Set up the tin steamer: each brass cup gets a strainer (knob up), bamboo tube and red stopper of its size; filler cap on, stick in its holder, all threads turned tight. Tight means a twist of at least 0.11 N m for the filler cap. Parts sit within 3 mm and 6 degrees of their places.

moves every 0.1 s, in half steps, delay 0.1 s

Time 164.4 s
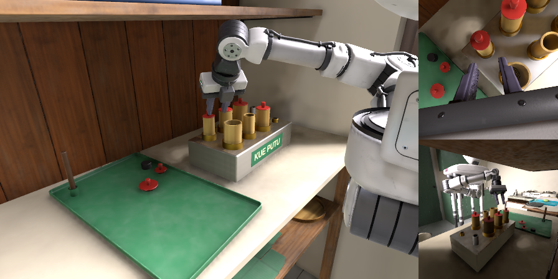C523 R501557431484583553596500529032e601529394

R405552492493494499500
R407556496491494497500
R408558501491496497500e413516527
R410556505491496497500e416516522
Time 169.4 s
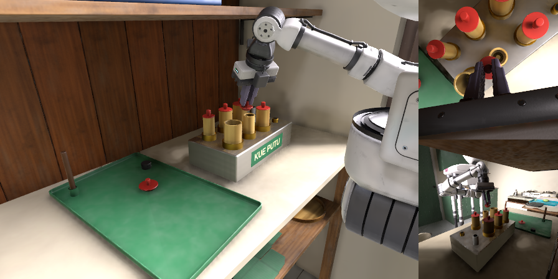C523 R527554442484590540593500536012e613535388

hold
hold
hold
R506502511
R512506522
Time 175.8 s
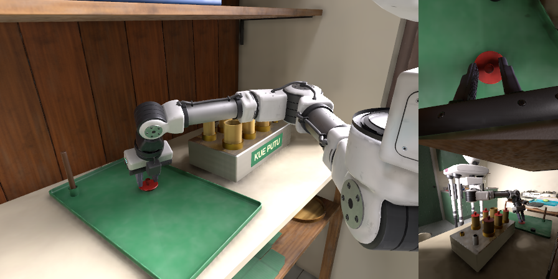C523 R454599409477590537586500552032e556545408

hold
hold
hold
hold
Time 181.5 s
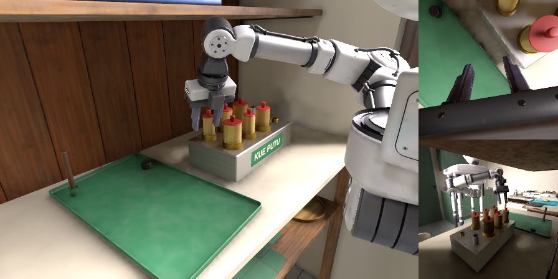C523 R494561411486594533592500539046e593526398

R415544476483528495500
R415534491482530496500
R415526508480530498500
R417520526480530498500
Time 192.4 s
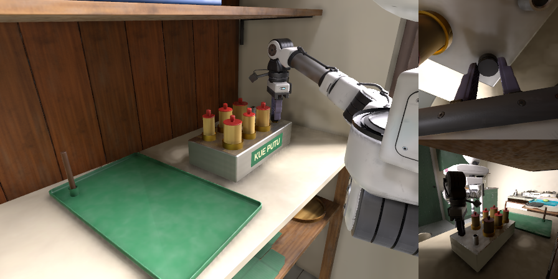C523 R558578478500600500505500600030e594549401

R497502500500544500500
hold
hold
R497502500500500500514
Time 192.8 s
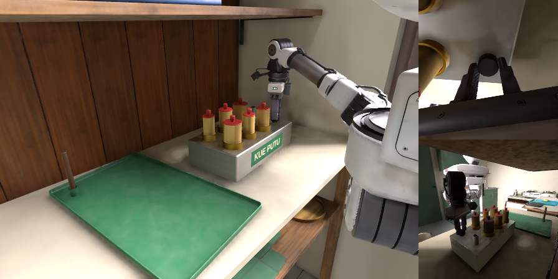C523 R558578478500600500538500592030e594550401

hold
hold
hold
hold
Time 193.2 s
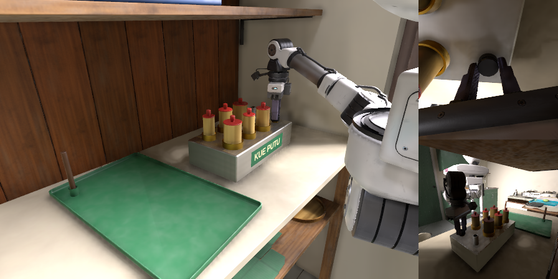C523 R558578478500600500539500592033e594550401

hold
hold
Re508492497
R500502500501498501500e513488493
R500502500501482501500e514472494
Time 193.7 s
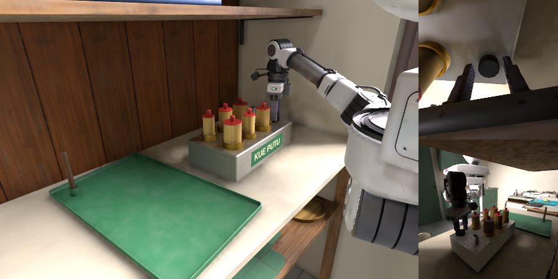C523 R558578478500600500538500592044e594550401

R501500499500460500500e515462490
R501500499500434500500e513460490
R500500500500410500500
R500500500500400500500e500492503
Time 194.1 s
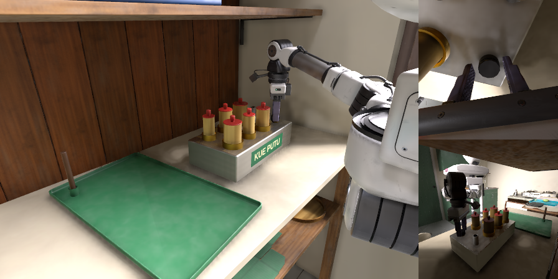C523 R558579478500600500510500599044e597543399

R500500500499398501500
R500500500500396500500e500496500
R500502500500396500500
R500500500500396500500
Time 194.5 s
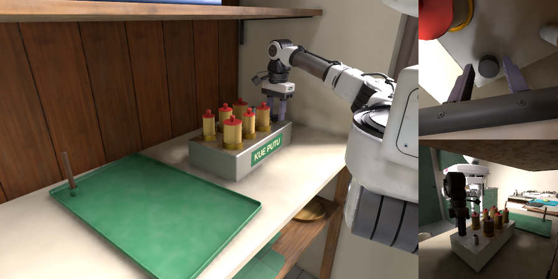C523 R558579478499600500439499579044e597542399

R500500500500396500500e501496499
R500500500500396500500
R500500500500396500500
R500500500500398500500e500500500
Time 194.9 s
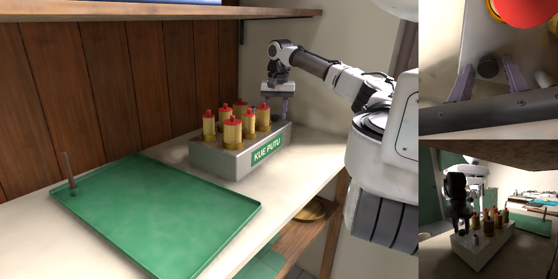C523 R558578478500600500401499513044e597542399

R500500500500398500500
R500500500500396500500e499494501
R500502500500396500500
R500500500500396500500
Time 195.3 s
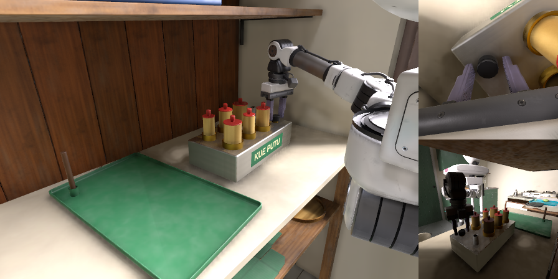C523 R558579478499600500420499439044e597541399

R500500500500396500500e499498501
R499500501501396499500
R500498500501398499500
R500500500500398500500e500496500
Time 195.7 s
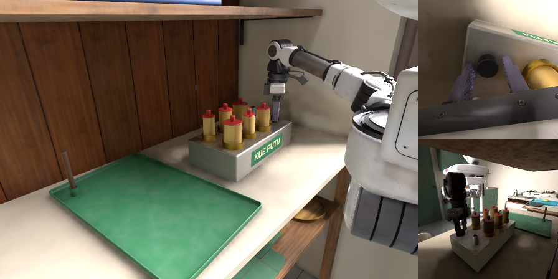C523 R558579478500600500486500401044e597541399

R500500500500396500500
R500500500500396500500
R500500500500396500500e500498500
R500500500500396500500
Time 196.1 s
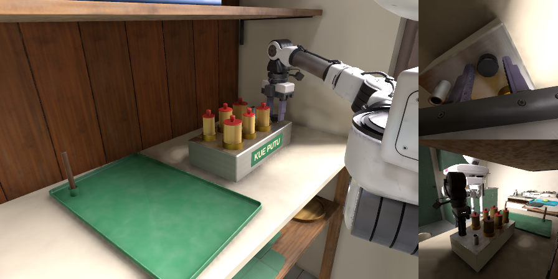C523 R558578478500600500559500420044e597541399

R501500499500398500500
R500500500500412500500e500498500
R500500500500430500500
R500500500500456500500
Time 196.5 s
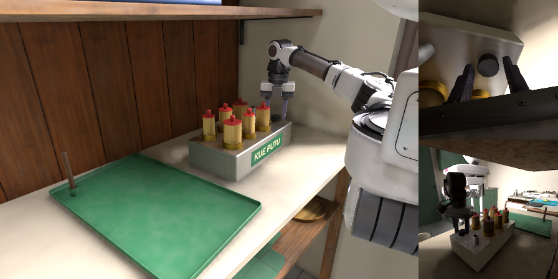C523 R558579478499600500598501480044e597541399

hold
hold
hold
R500500500500500500460
R500500500500500500460
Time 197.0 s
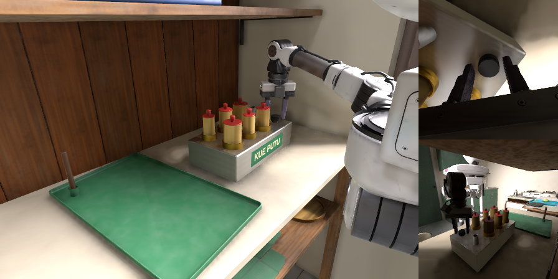C523 R558579478500600500600500500044e597541399

R500500500500500500460
R500500500500500500460
R499500501500500500490
R499500501500500500490
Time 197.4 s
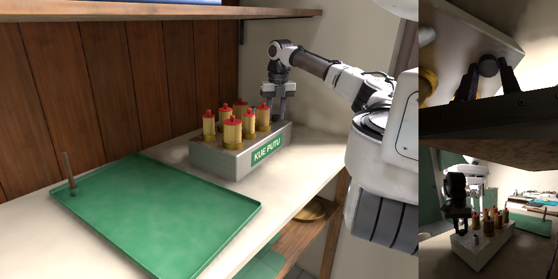C523 R558579478500600500600500500031e597541399

R499502501500500500490
R499504501
hold
R499506501
R499506501500508500500
R499504501500528500500
R499504501500552500500
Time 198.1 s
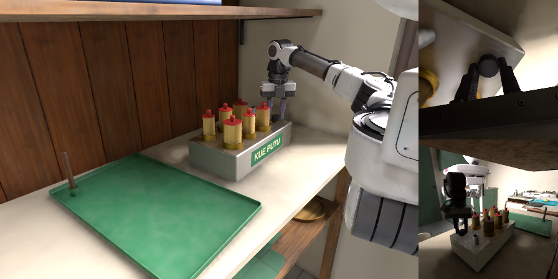C523 R558579478500600500600500495031e597541399

R499504501500574500500
R499504501500588500500
R500504500500594500500
R500504500500596500500
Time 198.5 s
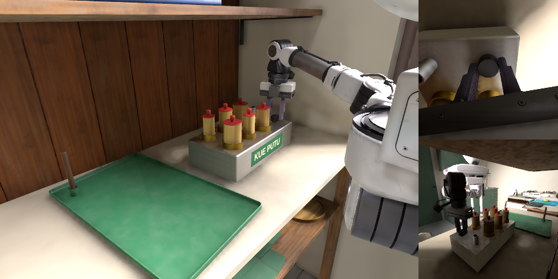C523 R558579478500600500582500442031e597543399

R500504500500596500500
R500504500500596500500
R500504500500596500500
R500504500500596500500
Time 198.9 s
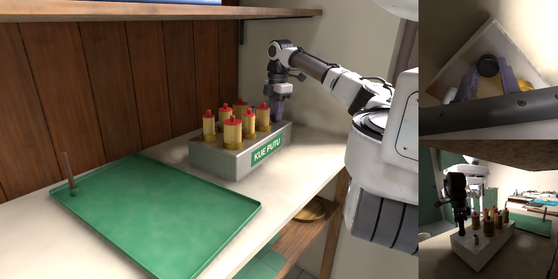C523 R558579478500600500524500403031e596544400

R500504500500596500500
R501504499500596500500
R501502499500594500500
R501504499500594500500
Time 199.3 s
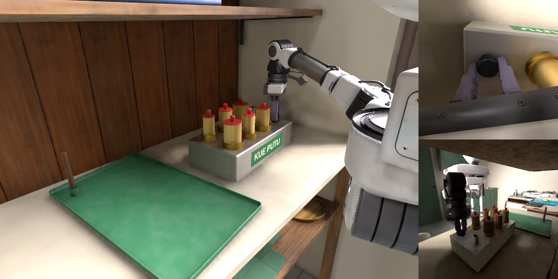C523 R558579478500600500455500411031e596547400

R500504497500596500500
R500502497500596500500
R500502497499596499500
R500504497499596499500
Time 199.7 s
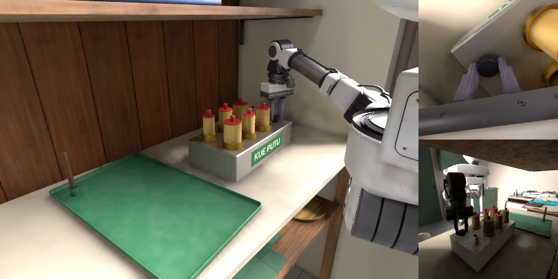C523 R558579479500600501408500461031e595549401

R500504497500596500500
R500502497500594500500
R500504497499594501500
R500504497499596501500
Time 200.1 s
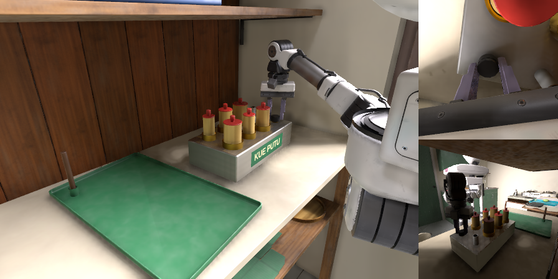C523 R558579479500600501405500530031e594552401

R500502497499596501500
R497502497499596501500
R497502497499596501500
R497504497499594501500
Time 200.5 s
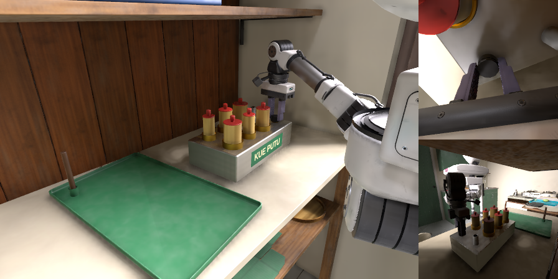C523 R558579478500600501448500585031e592555402

R499504499500594500500
R499502499500594500500
R499502499499584501500
R499502499500566500500
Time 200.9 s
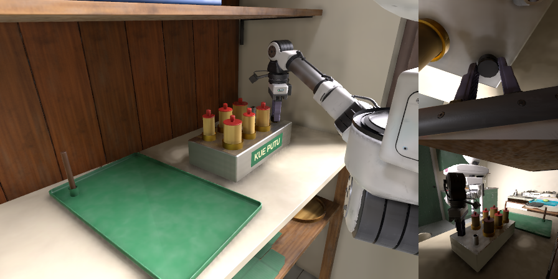C523 R558579478500600500514500599031e591556402

R497504500500540500500
hold
R497502500500504500500
hold
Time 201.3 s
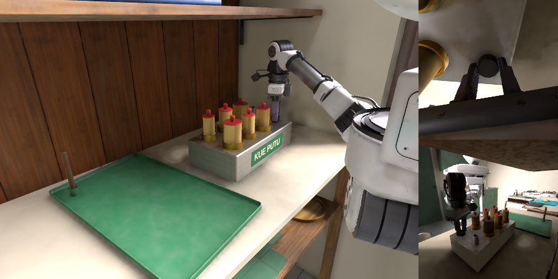C523 R558579478500600500538500593031e591556402

hold
R500500500500500500514
hold
hold
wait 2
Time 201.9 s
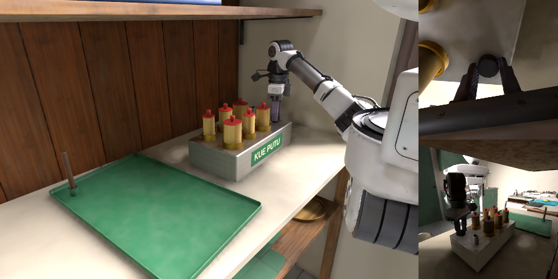C523 R558579478500600500538500592039e591556402

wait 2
R500500500
R499500499500498500500e504496498
R497500500500480503500e515476495
R500498500500456503500e522462494
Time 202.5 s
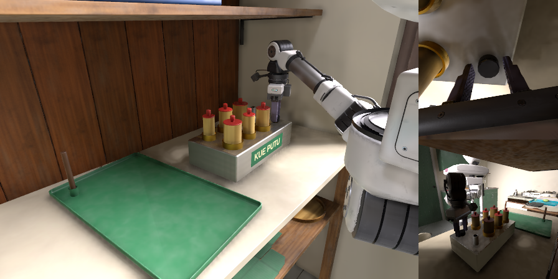C523 R558579478500600500538500593045e592556402

R500498500500430500500
R499500499500410500500
R497504500500400500500
R500500500500398500500
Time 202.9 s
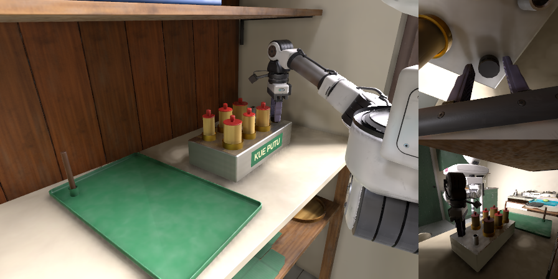C523 R558579478499600500490500599045e594551401

R500498500500396500500
R500500500500396500500
R500500500500396500500
R500500500500396500500
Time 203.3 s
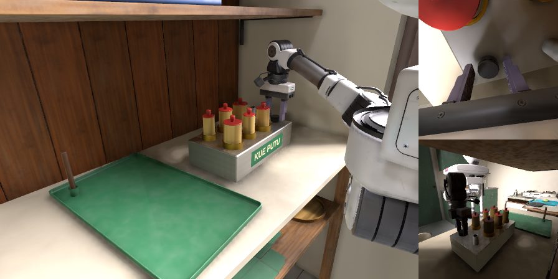C523 R558579478500600500423500564045e594551401

R500500500500396500500
R500500500500398500500
R500500500500398500500
R500500500500396500500
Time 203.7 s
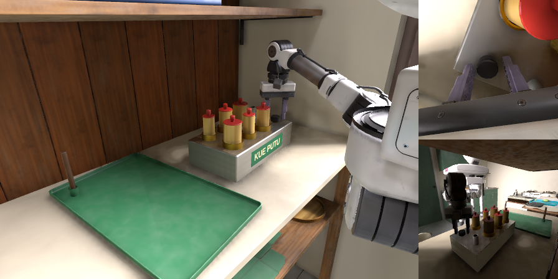C523 R558579478500600500400500492045e595550401

R500500500500396500500
R500500500500396500500
R500500500500396500500
R500500500500398500500
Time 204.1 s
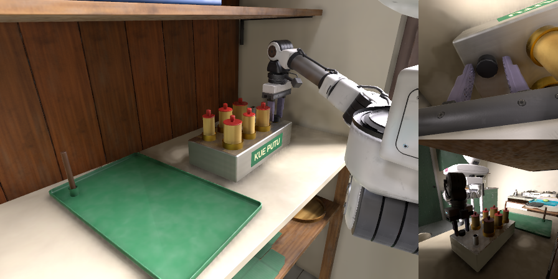C523 R558579478499600500435500424045e595550401

R500500500500398500500
R500500500500396500500
R500500500500396500500
R500500500500396500500
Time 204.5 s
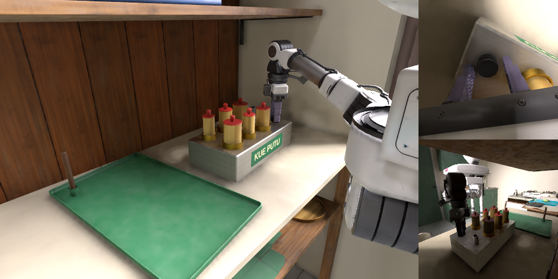C523 R558579478499600500507500400045e595549401

R500500500500396500500
R500500500501396501500
R501500501501398501500
R501500501500398500500
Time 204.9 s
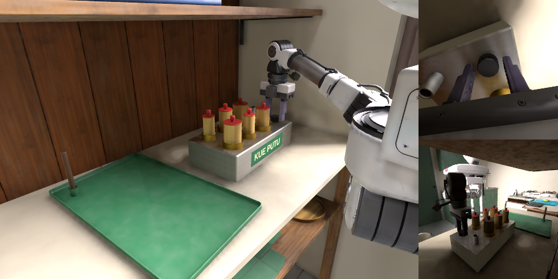C523 R558579478499600500575500434045e595549401

R500500500500412500500e517434485
R500500500500432500500
R507496498500462500500
hold
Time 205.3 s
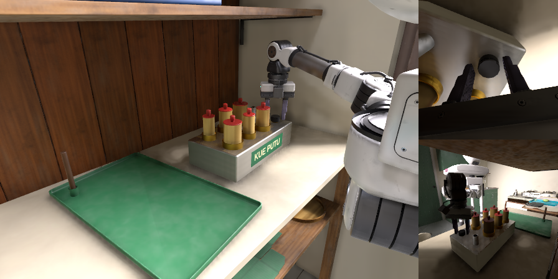C523 R558579478500600500600500493045e597541399

R500502500500498500500
hold
R500500500500500500460
R500500500500500500460
R500500500500500500460
hold
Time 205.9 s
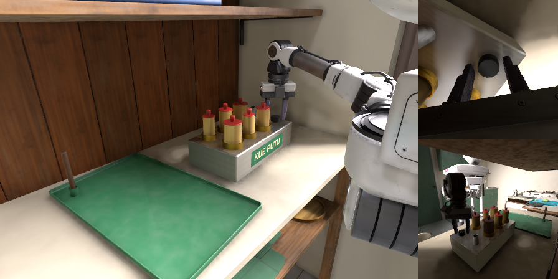C523 R558579478499600500600501500045e597541399

hold
R500500500500500500467
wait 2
R497502500
R497504500
R499506501
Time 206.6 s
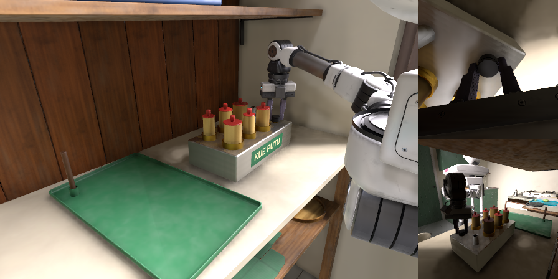C523 R558579478500600500600500500031e597541399

hold
R499506501500502500500
R497506500500520500500
R497504500500542500500
R497504500500566500500
